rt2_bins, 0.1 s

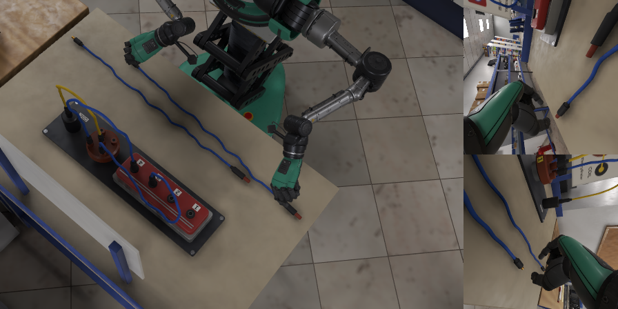R 489 -116 70, -6 -63 -78, 99 -11 1, 19, tips 15 23 124, 15 70 125, 6 44 74, -10 40 66, -22 39 59. L 558 550 76, 7 62 -78, -100 10 -1, 18, tips 15 -23 124, 15 -70 126, 6 -43 74, -10 -40 66, -21 -39 60. Base. Camera 1173 629 1559, -37 -18 -91, -61 78 10

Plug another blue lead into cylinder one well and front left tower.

0 127 128 128 127 128 128 205 128 128 128 128 128 128 128 128 128 128 128 128 128 128 128 127 129 128 129 128 128 206 128 128 128 128 128 128 128 128 128 128 128 128 128 128 128 128 128 128
